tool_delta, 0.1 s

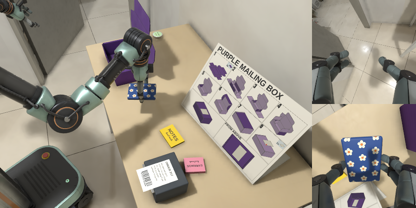R -58 703 678, 1 100 6, 4 -6 100, 74, tips 0 -48 146, 12 44 146, -12 44 146. L -652 696 1188, 24 73 64, 60 41 -69, 66, tips 0 42 145, 12 -41 147, -12 -41 146. Base. Camera 1623, -1 76 65, 100 1 0

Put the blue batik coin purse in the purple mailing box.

R524557502501501537485t500520498i500485498m500485498 L500500500500500500500t500500500i500499499m500500500 B500500500
